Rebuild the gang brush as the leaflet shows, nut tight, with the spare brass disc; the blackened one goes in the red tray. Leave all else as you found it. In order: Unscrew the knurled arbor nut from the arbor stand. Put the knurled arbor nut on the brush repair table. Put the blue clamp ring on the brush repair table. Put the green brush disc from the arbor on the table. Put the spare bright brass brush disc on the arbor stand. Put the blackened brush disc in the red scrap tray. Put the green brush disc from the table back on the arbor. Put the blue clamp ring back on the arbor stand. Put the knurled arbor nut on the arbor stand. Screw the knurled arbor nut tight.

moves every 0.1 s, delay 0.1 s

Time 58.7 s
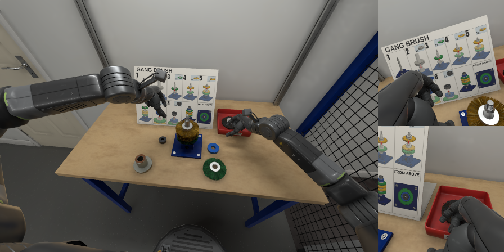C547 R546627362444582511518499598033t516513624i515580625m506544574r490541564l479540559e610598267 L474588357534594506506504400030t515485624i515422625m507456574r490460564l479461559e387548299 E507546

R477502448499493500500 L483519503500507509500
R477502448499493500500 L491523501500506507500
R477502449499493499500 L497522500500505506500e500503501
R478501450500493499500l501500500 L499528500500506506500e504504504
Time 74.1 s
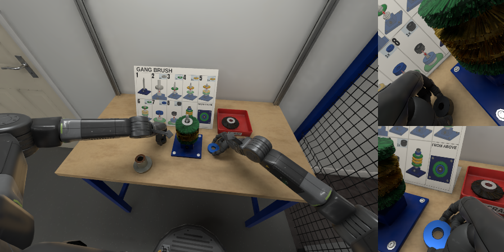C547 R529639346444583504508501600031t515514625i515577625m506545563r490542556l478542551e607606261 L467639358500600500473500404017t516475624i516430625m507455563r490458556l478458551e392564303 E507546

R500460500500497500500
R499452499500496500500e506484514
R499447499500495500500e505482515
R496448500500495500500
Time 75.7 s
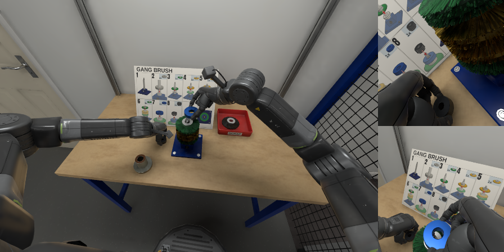C547 R501586352444583493488501599031t515514625i515577625m506545563r490542556l478542551e592584292 L467639358500600500473500404017t516475624i516430625m507455563r490458556l478458551e392564302 E507546

R495499500
hold
hold
hold
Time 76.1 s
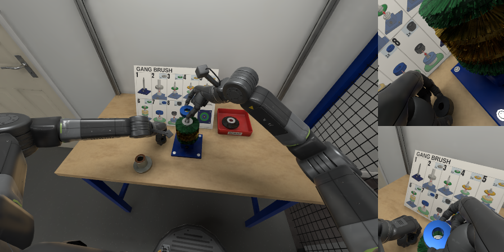C547 R499586352444583493487500599031t515514625i515577625m506545563r490542556l478542551e588584294 L467639358500600500473500404017t516475624i516430625m507455563r490458556l478458551e392564302 E507546

hold
R500506499t502524495r499501499
R500514499
R501519499
R501518499
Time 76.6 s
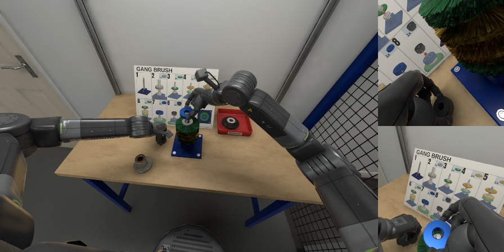C547 R498589352444583493487500599031t515514624i515577625m506545563r490543556l478542551e588586293 L467639358500600500473500404017t516475624i516430625m507455563r490458556l478458551e392564302 E507546

R501517499
R501514499
R501507499
R501501499
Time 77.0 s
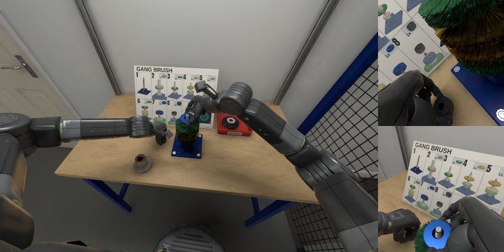C547 R498597352444583493487500599031t515515624i515577625m506545563r489543556l478542551e589590291 L467639358500600500473500404017t516475624i516430625m507455563r490458556l478458551e392564302 E507546

hold
hold
Rt501512499i501489499
Rt501500500i500499500
R501497499t500499500i500501500
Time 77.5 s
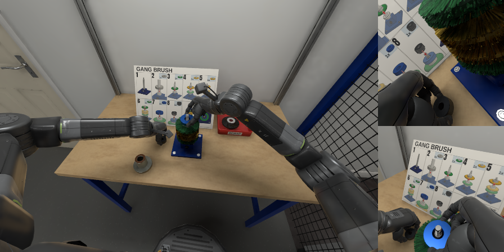C547 R498597352444583493487500599032t515514624i515577625m506545563r489543556l478542551e589590291 L467639358500600500473500404017t516475624i516430625m507455563r490458556l478458551e392564302 E507546

Rt500499500i500501500 L501497499
R500497499t500499500i500502500 L501488499500499500500
R500496498t500498500i500502500 L501476499500498500500e497486500
R501487498500501500500t500492500i500508500m500499504r500499504l501498502 L501463499500494500500
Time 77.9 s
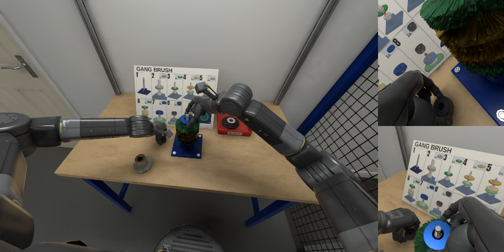C547 R498597352444583493487500599035t515512624i515580625m506545563r489543556l478542551e589590291 L467637358500600500474500403017t516475624i516430625m507455563r490458556l478458551e392564302 E507546

R502478498500503499500i500508500m500498507l501498503 L500454499500490500500
R505476497500504499500t500496500m500498507r500498507l501498506 L501448499500488500500
R510479494500504499500m500500506r500500504 L502447499500488501500e505478505
R521485489500504499500m500501504r500501503l500500503e513496495 L507447498500488501500e510475508
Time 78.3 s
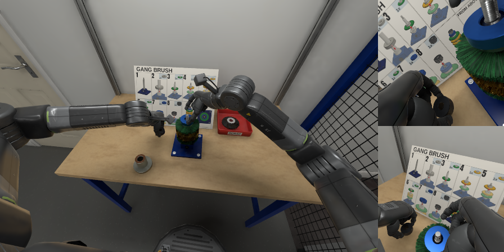C547 R499590352445583495491500600045t515505625i515588626m506543569r490541561l479539555e589586293 L467620358500600500486500401017t516475624i516430625m507455563r490458556l478458551e391556303 E507546

R531489484500505499500m500501503r500500502l500500502e521500489 L511449497500488500500e514476511
R541491479500506499500l500500502e529500483 L514457496499489500500
R546489477500507499500 L515466497499491500500
R547489476499508498500r500499501 L516473497500493501500
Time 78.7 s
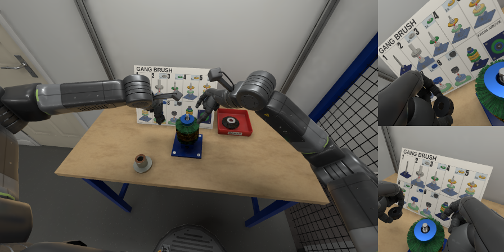C547 R511585346446584499499500600046t515505625i515588625m506543574r490541564l478539559e598584288 L470599357500600500503500400017t516475624i516430625m507455563r490458556l478458551e396547306 E507546

R547489476499508498500 L518476496500493501500
R548489476500507498500r500499501 L527476495500490500500
R548489476500507498500 L538479493500488500500
R544490478499507498500 L543486492500488500500e549487520
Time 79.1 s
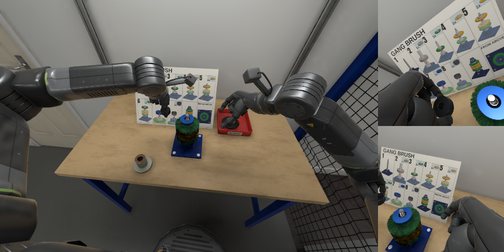C547 R534580336448585506512500599046t515505625i515588625m506543574r490540566l478539559e617580273 L481588356500600500518500402017t516475624i516430625m507455563r490458556l478458551e410540314 E507546

R540491480499506498500 L542493492500489500500e549491517
R529493484500504499500 L532497493500492500500e538494511
R519495489500503499500 L522499495500495500500e527498507
R508497494 L509499497
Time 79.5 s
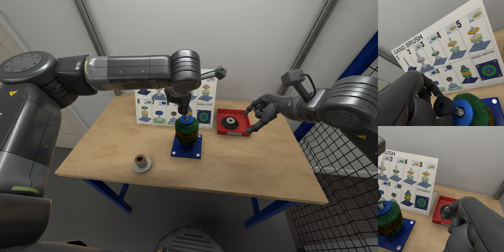C547 R547578329450586510520500598046t515505625i515588625m506543574r490540566l478539559e624577263 L495586353500600500531500405017t516475624i516430625m507455563r490458556l478458551e423538319 E507546

hold
hold
hold
hold
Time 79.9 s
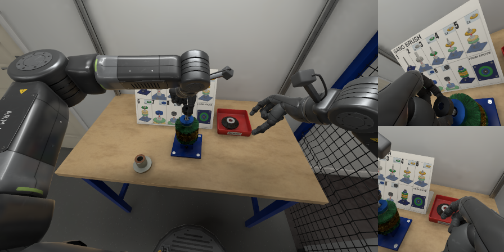C547 R550577328451587510521500598046t515505625i515588625m506543574r490540566l478539559e626576260 L498586353500600500533500406017t516475624i516430625m507455563r490458556l478458551e427538320 E507546

hold
hold
L498499499
hold
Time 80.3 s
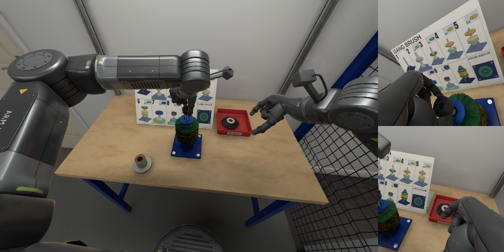C547 R550577328451587510521500598046t515505625i515588625m506543574r490540566l478539559e625575260 L498586353500600500533500405017t516475624i516430625m507455563r490458556l478458551e427538320 E507546

hold
hold
R499498499 L498503499
L498507498
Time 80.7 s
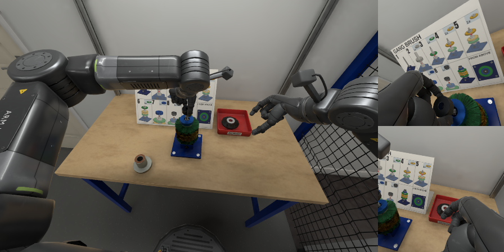C547 R550577328451587510521500598046t515505625i515588625m506543574r490540566l478539559e626576260 L498586353500600500533500405017t516475624i516430625m507455563r490458556l478458551e427538320 E507546

L498509498
L498508498
L498507499
L499506499
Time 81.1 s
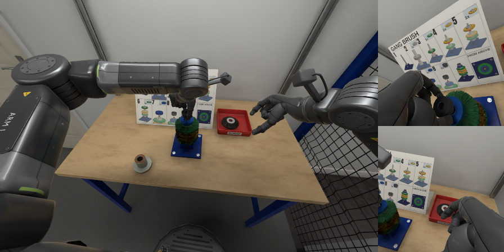C547 R550577328451587510521500598046t515505625i515588625m506543574r490540566l478539559e626575260 L497591352500600500533500405017t516476624i516430625m507455563r490458556l478458551e426540320 E507546

hold
L499500499
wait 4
L498499500
hold
hold
L498500500t501489498i501510498
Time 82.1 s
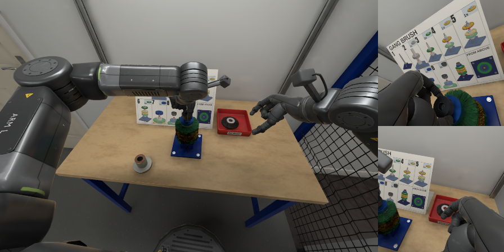C547 R550577328451587510521500598046t515505625i515588625m506543574r490540566l478539559e625575261 L497592353500600500533500405019t516477624i516430625m507455563r490458556l478458551e426541320 E507546

Lt500499500i500500501
L499500498t500501500i500499500
L499500496t500501500i500498500
L500500494t500501500
L501499493t500503500i500498500
L502499490t499509500i500493500m500501504r500500503l500501503
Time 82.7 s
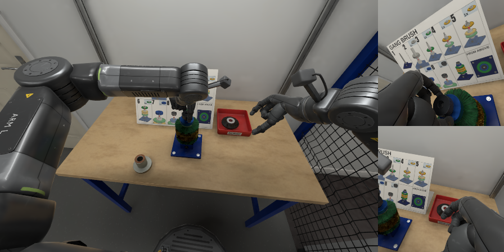C547 R550577328451587510521500598046t515505625i515588625m506543574r490540566l478539559e626575260 L497592351500600500533500406024t516479624i515425626m507455563r490458556l478458551e427541320 E507546

L503499488t499513500i500487499m500502507r500501504
L503498488t499514500i500485499m500501507r500502507l501502506
L504497489i500488499m500500506
L509497493t500505500m500499504r500500503l500500503
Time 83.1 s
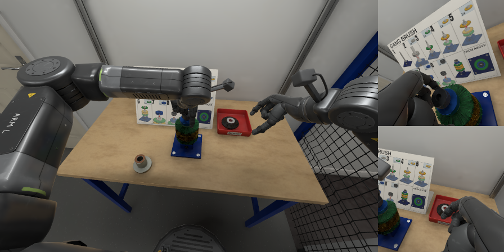C547 R550577328451587510521500598046t515505625i515588625m506544574r490540566l478539559e625575260 L499592347500600500533500405045t515492625i515408625m507457570r490459562l479460556e427541320 E507546

L515498496r500500502l500500502e516494502
L516499492i500502500m499500502r500500502l500500502e518489501
L511499487i500506501e513485499
L502499483i499507501r500500501e504490499
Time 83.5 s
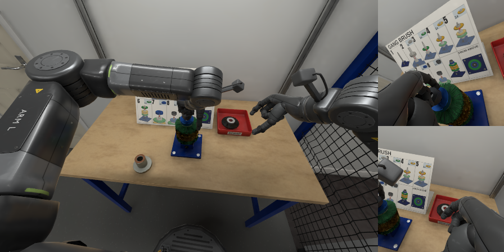C547 R550577328451587510521500598046t515505625i515588625m506543574r490540566l478539559e625575260 L505591344500600500533500405051t515496625i516401624m506457574r490460565l478460559e433538321 E507546

Re498502500 L493499481i499509502r500500501e497489497
L483500484500499500500i498511502e490485495
L476501489i496511501
L472501497i493509500
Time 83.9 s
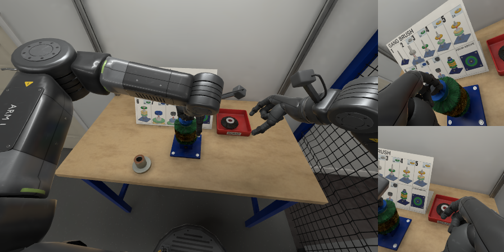C547 R550577327451586510521500598046t515505625i515588625m506543574r490540566l478539559e624576261 L502591338500600500531500405046t515496625i522412626m506457574r490460566l478460559e432533320 E507546

L474500507i494499499
L484501515i495493499
L495501519i496491499
L506500519i498490499
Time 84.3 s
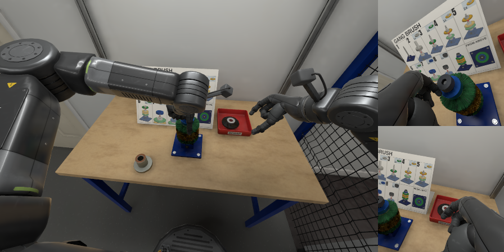C547 R550576328451587510521500598046t515505625i515588625m506543574r490540566l478539559e625576262 L496591341500600500533500405043t515496625i513418626m506457574r490460566l478460559e426533319 E507546

L514500515i500491499
L519499508
L521499501i502500500e520497503
L518499492i503504501
